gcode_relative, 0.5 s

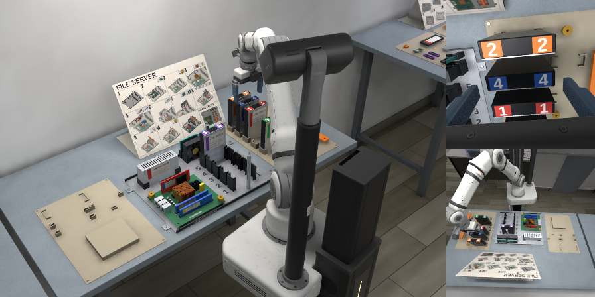R 565 -363 177, 0 0 -100, -13 -99 0, 110. Base. Camera -610 945 1208, 57 -57 -59, -71 -70 -1

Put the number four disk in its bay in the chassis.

G91 G1 X0.4 Y-0.7 Z-17.1
